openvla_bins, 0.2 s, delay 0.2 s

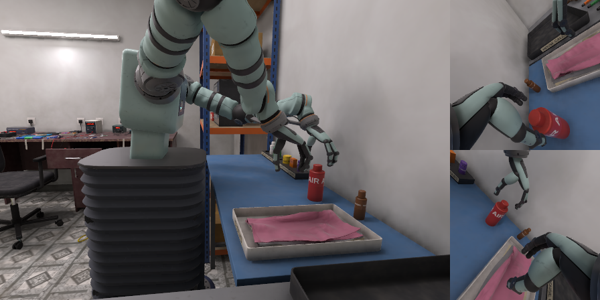R 168 45 607, -2 98 19, 100 0 9, 49, tips 12 9 104, 18 70 105, 4 70 105. L 304 34 757, -1 98 20, -61 -16 78, 65, tips 12 -1 105, 18 -79 106, 4 -78 105. Base. Camera 308, 1 -98 -19

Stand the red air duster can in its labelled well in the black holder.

128 128 128 128 128 128 155 128 128 128 128 128 128 128 128 128 128 144 131 128 128 128 207 128 128 128 128 128 128 128 128 128 128 128 128
